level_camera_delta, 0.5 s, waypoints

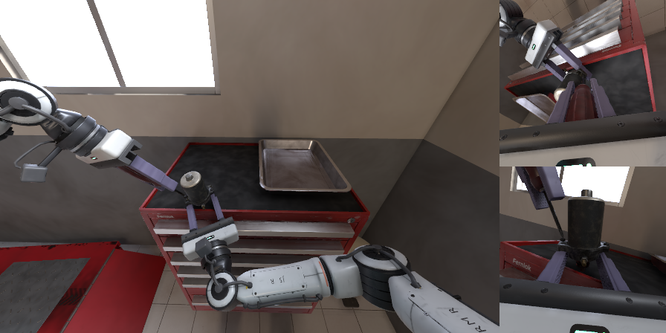R -151 358 376, -39 -16 91, 92 -9 38, 55. L -214 277 328, 45 85 28, -86 33 38, 32. Camera 389, 0 56 83, 100 0 0

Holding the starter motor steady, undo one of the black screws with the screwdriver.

R499496500500500501489 L501507501462428478470
